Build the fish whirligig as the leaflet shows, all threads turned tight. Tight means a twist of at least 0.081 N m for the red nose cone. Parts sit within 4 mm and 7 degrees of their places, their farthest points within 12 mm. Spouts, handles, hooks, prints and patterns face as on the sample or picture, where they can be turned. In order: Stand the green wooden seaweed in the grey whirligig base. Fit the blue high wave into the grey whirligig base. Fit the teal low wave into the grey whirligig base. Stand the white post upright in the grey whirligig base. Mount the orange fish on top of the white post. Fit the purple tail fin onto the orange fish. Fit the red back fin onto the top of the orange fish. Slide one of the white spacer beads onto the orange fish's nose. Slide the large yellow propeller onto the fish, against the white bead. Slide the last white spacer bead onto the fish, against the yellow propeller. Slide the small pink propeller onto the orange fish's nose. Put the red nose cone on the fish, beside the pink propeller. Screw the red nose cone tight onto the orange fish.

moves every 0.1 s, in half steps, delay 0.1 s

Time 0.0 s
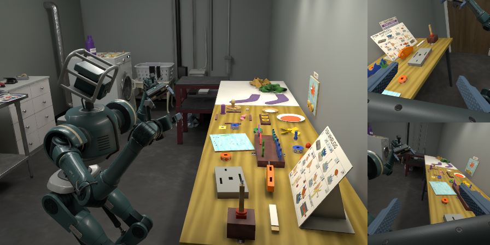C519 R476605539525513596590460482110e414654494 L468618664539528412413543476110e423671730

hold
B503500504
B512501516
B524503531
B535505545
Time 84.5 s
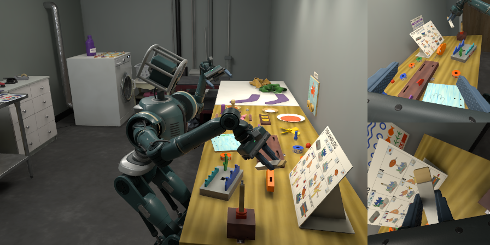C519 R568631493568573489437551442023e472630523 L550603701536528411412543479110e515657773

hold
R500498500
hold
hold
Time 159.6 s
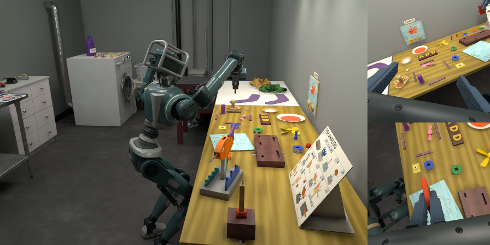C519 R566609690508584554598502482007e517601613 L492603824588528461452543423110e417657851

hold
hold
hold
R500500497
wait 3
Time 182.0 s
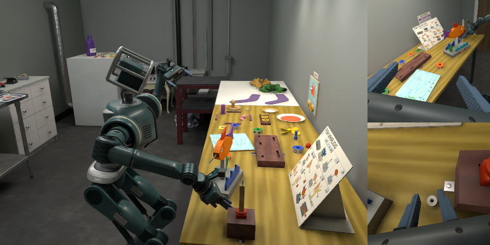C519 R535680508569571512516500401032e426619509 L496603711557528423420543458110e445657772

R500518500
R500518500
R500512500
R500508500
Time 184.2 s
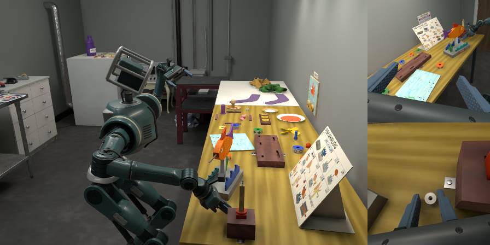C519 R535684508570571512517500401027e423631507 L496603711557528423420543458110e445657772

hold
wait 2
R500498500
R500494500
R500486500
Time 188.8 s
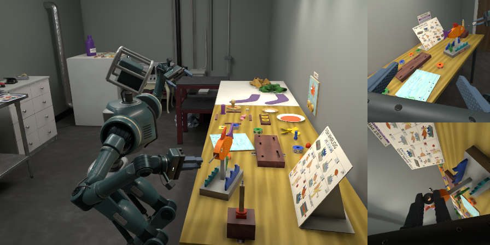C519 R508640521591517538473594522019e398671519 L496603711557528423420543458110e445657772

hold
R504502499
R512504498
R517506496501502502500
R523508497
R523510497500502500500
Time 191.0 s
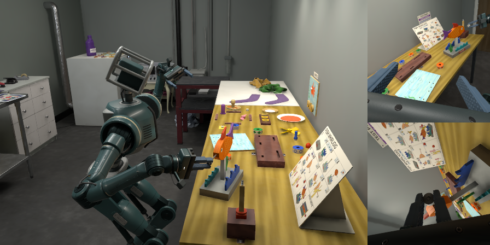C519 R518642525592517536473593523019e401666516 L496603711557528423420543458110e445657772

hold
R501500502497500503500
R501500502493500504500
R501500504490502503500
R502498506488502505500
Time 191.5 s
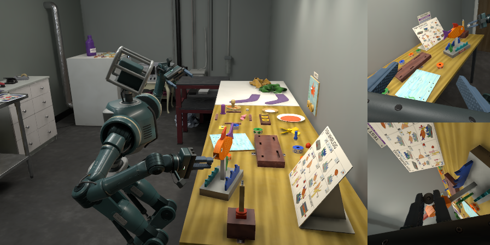C519 R518642525591519536472593522019e401665515 L496603711557528423420543458110e445657772

R504498507489502506500
R504500507
R505500509
R505500509
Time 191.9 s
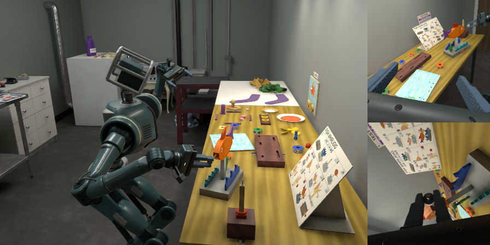C519 R519642527591525533469594515019e401662514 L496603711557528423420543458110e445657772

R505500509
R505500509500498500500
R506500511
R506500511
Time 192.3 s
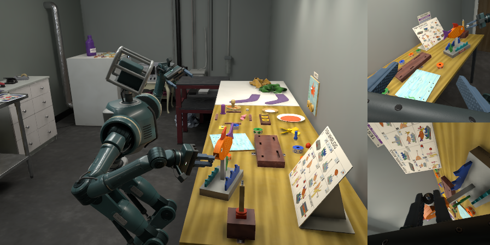C519 R520642529591525533469594515019e402661514 L496603711557528423420543458110e445657772

R503500510
R503500510
R505502509
R505500509
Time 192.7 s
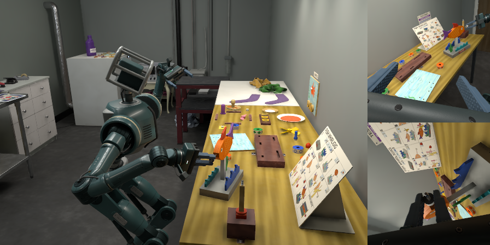C519 R521642531591525534469594515019e403660513 L496603711557528423420543458110e445657772

R505500509
R506500511
R506500511
R503500510
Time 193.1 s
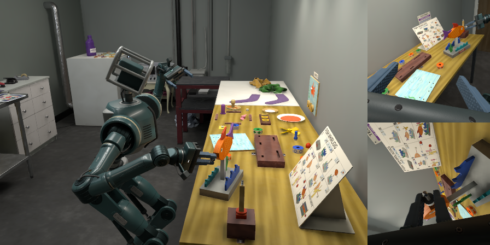C519 R522642533591525534469594515019e403658512 L496603711557528423420543458110e445657772

R503500510
R505500509
R505500509
R505500509
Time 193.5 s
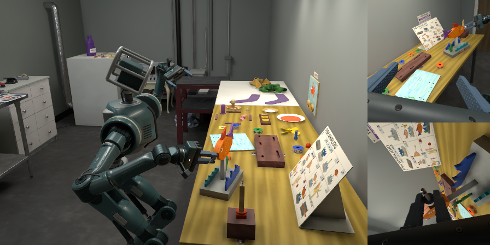C519 R523642536591525534469594515019e404657512 L496603711557528423420543458110e445657772

R505500509
R505500509
R505500509
R504500507
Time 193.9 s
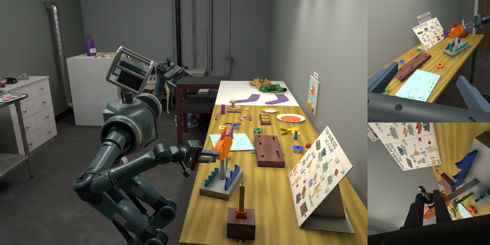C519 R524642538591525534469594515019e404655511 L496603711557528423420543458110e445657772

R501500504
hold
hold
R500500500500500500516
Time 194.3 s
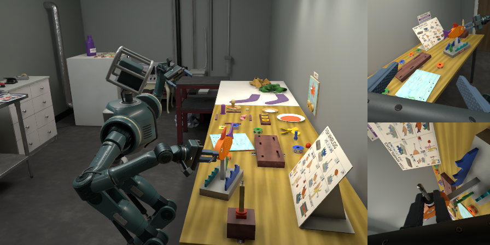C519 R525642539591525533469594515019e405655511 L496603711557528423420543458110e445657772

hold
hold
hold
R499500498
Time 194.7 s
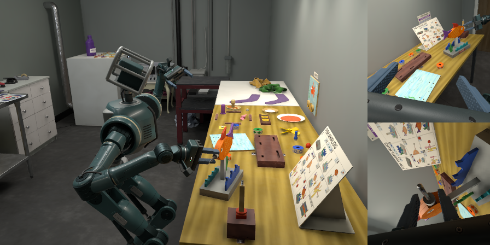C519 R525642539591525533469594515035e405655511 L496603711557528423420543458110e445657772

R495498497
R488496495
R474492490
R463488487500500500511e479530515
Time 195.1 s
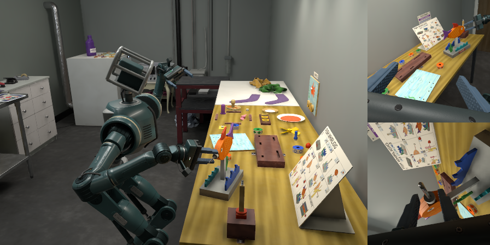C519 R522642538591525533469594515035e404656512 L496603711557528423420543458110e445657772

R456476484e479528515
R455462480498500501500e488518510
R462442479497500503500
R472424479495502504500
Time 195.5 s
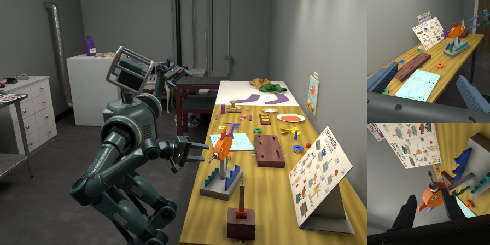C519 R513635534591526533468594514046e400662515 L496603711557528423420543458110e445657772

R481410477491504505500
R487404475488506507500
R486404467485508510500
R483408460483508511500
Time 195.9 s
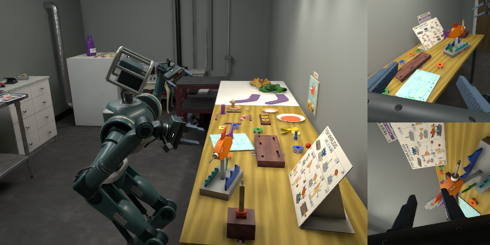C519 R509615528590533528464593508046e405653510 L496603711557528423420543458110e445657772

R478418451480508514500
R474424444477510516500
R473434439474512519500
R471444436474512522500
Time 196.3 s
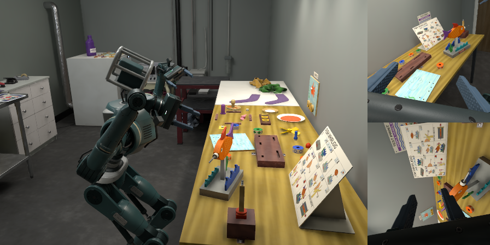C519 R503597517587546516454589496046e412636507 L496603711557528423420543458110e445657772

R471454433472512523500
R468462433472510523500
R468468433472510523500
R468474433474510524500
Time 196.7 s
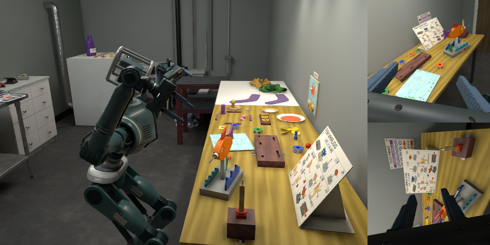C519 R497588505580560500440579484046e416620509 L496603711557528423420543458110e445657772

R467480431473510527500e519454513
R467486431473508527500
R470492432475508526500
R467492431475508526500
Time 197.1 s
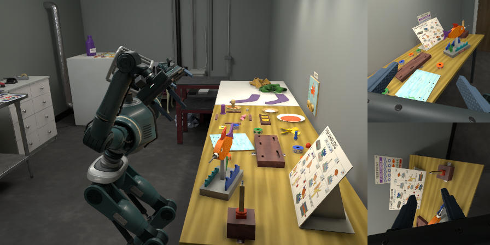C519 R489583488564574481424559473046e419609512 L496603711557528423420543458110e445657772

R465496433475508529500e500460518
R465502433476506530500e494462521
R464506431477506529500e494466518
R465510433477506529500e497476513
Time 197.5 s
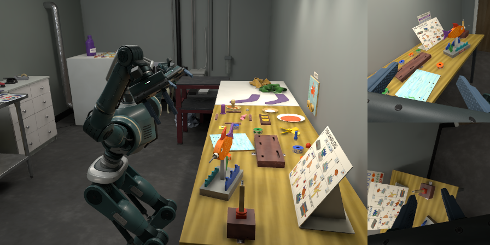C519 R481582474546581464412536469046e420600516 L496603711557528423420543458110e445657772

R465520436479506531500
R467528439480506529500
R473534445484506524500
R477536457488504520500
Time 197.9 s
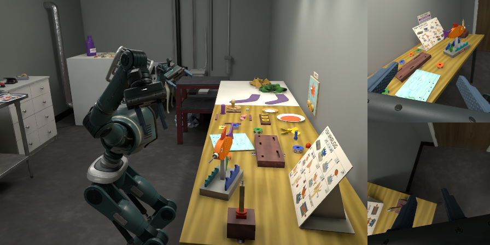C519 R474587460526583450406511469046e419597517 L496603711557528423420543458110e445657772

R483532470491502515500
R490524482495502509500
R496514493
R500504500498500501500
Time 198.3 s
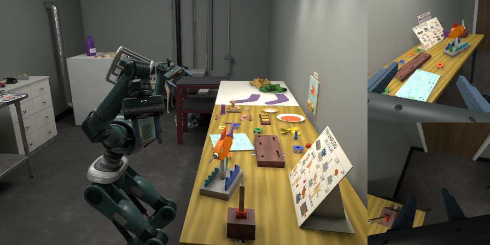C519 R471593454517582445405500470046e418601515 L496603711557528423420543458110e445657772

hold
hold
hold
B502501502
R500500500 B504504507
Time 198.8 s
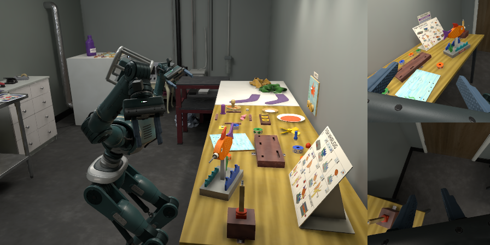C519 R471593454517582445405499470046e418602515 L496603711557528423420543458110e445657772

B507508511
B510511515
B513514520
B515517524
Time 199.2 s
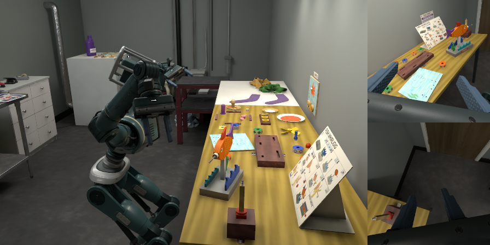C519 R480593458518582445406499467046e425602517 L497603715559528424422543455110e444657775

B517521528
B519523532
B522526536
B524528539
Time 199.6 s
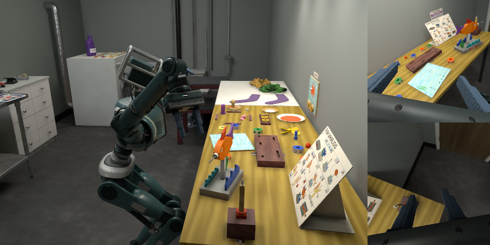C519 R504593472523582447409499459046e444602526 L499603729565528430426543449110e441657785

B526530541
B527532544
B528534547
B530536549
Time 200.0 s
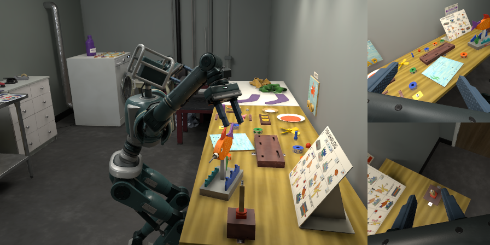C519 R538593496530582450415499448046e472602542 L500603751574528439433543440110e436657798

B531537551
B532538553
B532540554
B533540554
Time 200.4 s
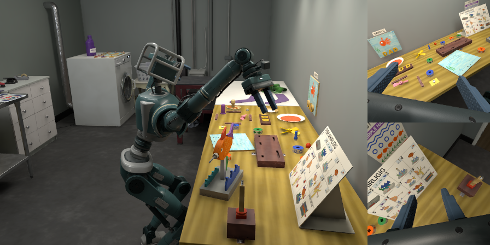C519 R576593531537582456424499435046e503602566 L498603777582528451443543430110e427657813

B533540555
B533540555
B533540555
B533540554
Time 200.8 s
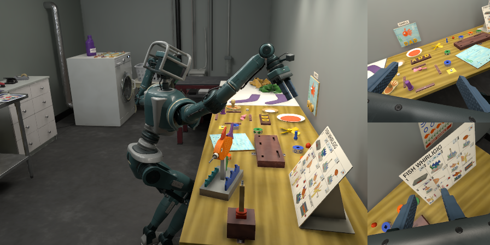C519 R609593575544582463436499423046e532601598 L491603804590528466456543421110e415657828

B532539553
B531538551
R499500498 B530536550
B529534548
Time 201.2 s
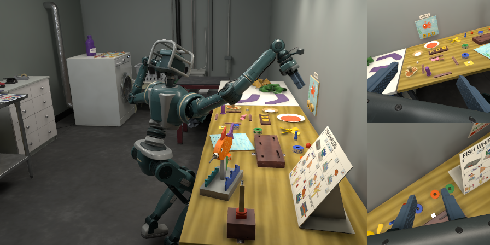C519 R634593623549582470449499414046e554601632 L480603829594528481470543415110e401657841

B527533545
B526531542
B524528539
B522526536
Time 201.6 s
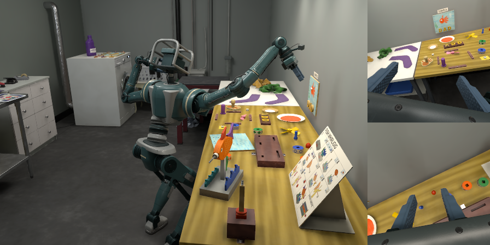C519 R649593666553582477462499408046e568602664 L467603849596528494482543412110e387657849

B520523533
B518521529
B516518525
B513515521
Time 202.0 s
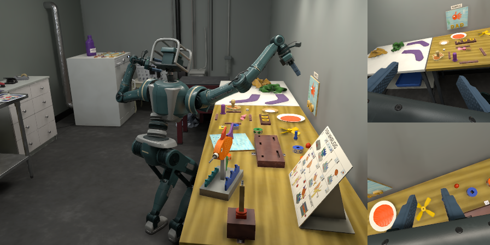C519 R656593699555582483472499404046e576602689 L456603862596528504491543410110e377657854

B510511516
B508508512
B505505508
hold
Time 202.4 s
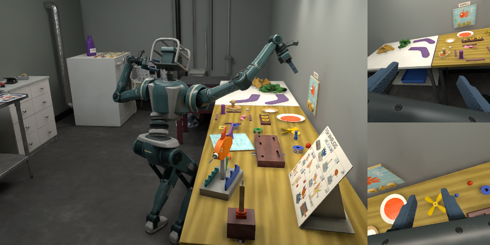C519 R658593716556582486477499403046e579602702 L450603868595528509496543410110e371657856

hold
hold
hold
hold
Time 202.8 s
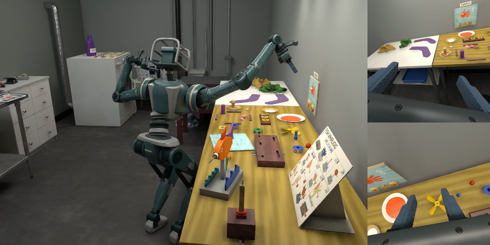C519 R658593717556582486477499403046e579602703 L449603869595528510496543410110e370657856

hold
R500512503
R498528504
R498550504500498500500
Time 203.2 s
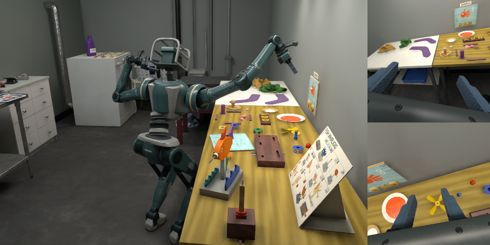C519 R658595718556582486477499403046e579602702 L449603869595528510496543410110e370657856

R499568506
R499586508
R499600508500498500500
R498606507
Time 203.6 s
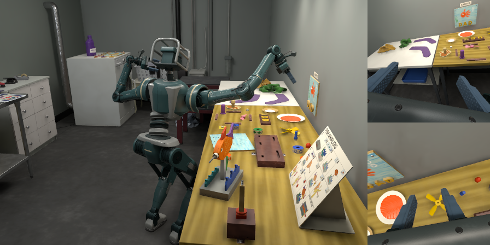C519 R658611719557581487478499402046e581616697 L449603869595528510496543410110e370657856

R499606506
R499604506
R498604504e497600505
R498606504500498500500e487592503
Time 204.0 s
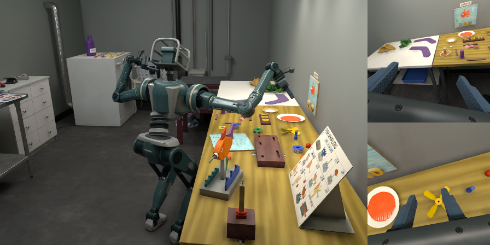C519 R657635720557581487479500402046e584641696 L449603869595528510496543410110e370657856

R500606503e476576493
R500602503e469558484
R498596501e469552487
R498582501
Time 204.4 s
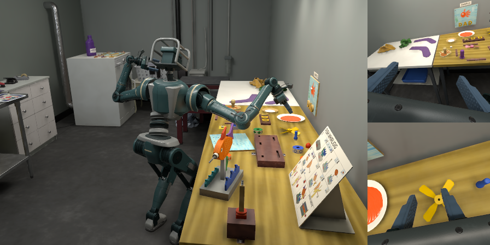C519 R657658721557581487479499402046e578658694 L449603869595528510496543410110e370657856

R500564503
R500544503
R500526500
R500510500
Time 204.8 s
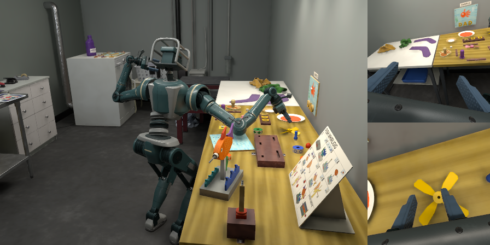C519 R657670721557581487479499402046e573667694 L449603869595528510496543410110e370657856

hold
hold
hold
R503494510501498502500
R506488526501496502500
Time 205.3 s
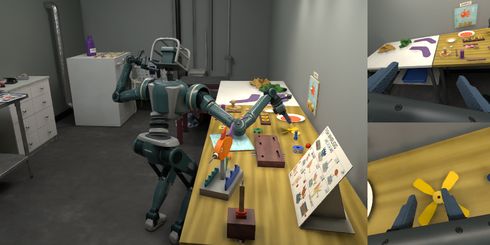C519 R657671721557581487479499402046e573668694 L449603869595528510496543410110e370657856

R509478545498494501500
R511470561498490501500
R515466568500490500500
R515468565500490500500
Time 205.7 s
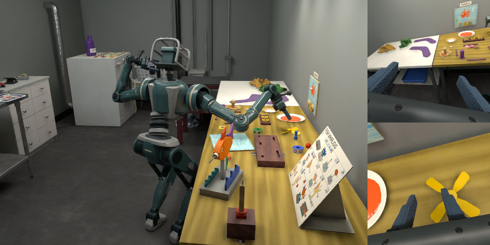C519 R659667730556582490484499401046e578660695 L449603869595528510496543410110e370657856

R510476549501492502500
R505486532
R503494516502498499500
R501498504
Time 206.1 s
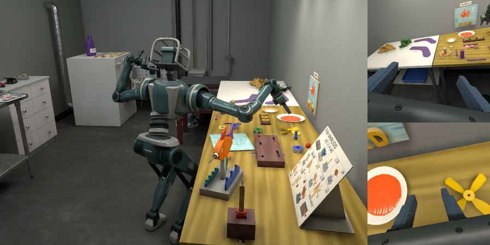C519 R661661741556582493489499401046e583647696 L449603869595528510496543410110e370657856

hold
hold
B500500499
B499500489
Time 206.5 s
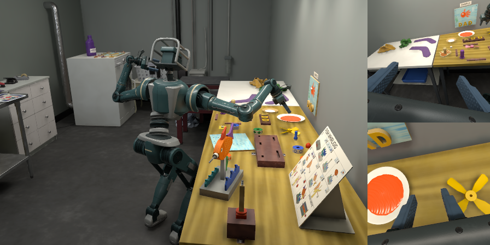C519 R661661742557582493490499401046e583647696 L449603869595528510496543410110e370657856

B497500473
B496500456
B495501445
B495501443
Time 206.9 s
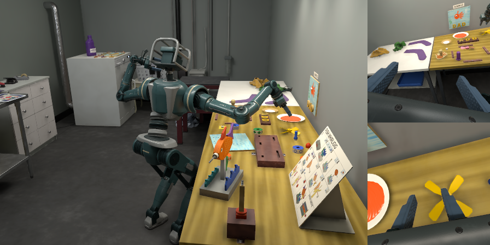C519 R657661722556582488480499402046e576647687 L458603869596528500487543411110e377657862

B496501449
B497500461
B498500479
hold
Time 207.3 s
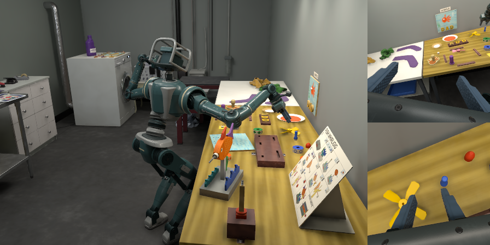C519 R647661695554582480467499406046e561647670 L472603869595528487475543413110e391657874

hold
hold
hold
hold
R501500502
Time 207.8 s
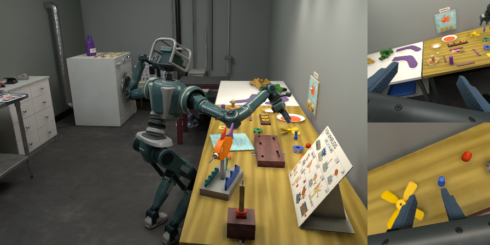C519 R647661695554582480466499406046e560647669 L471603869595528487475543413110e392657875

R505502512500498500500
R510504525500496500500
R519510542500494500500
R526514554500492500500
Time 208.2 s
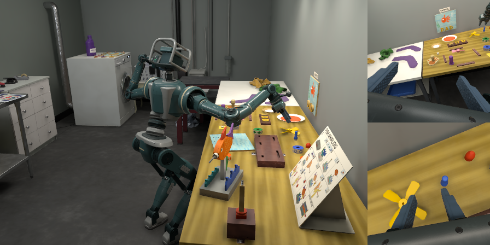C519 R648662698554582481468499405046e560643669 L471603869595528487475543413110e392657875

R530522561500490500500e516372526
R529532567503490500500e526404544
R526546559503492500500e528446544
R519552542501494502500
